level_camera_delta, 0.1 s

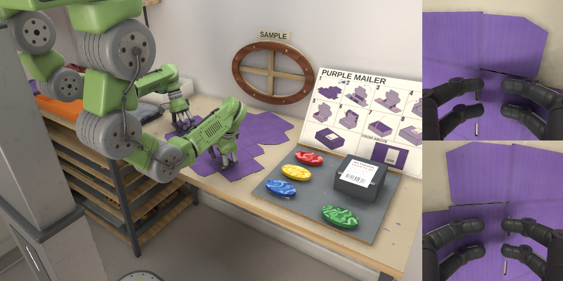R -14 672 975, -19 93 32, -49 -37 79, 18, tips 18 -16 130, 18 18 130, -18 18 130, -18 -17 130. L -155 672 1205, 20 93 -30, -50 36 79, 19, tips 18 17 130, 18 -18 130, -18 -18 130, -18 18 131. Base. Camera 682, -4 51 86, 100 7 0

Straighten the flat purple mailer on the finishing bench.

R506505502501489501505t500495503i500500500m500500500r500498502 L484506484498489500503t500503502i500500500m500500500r500501501
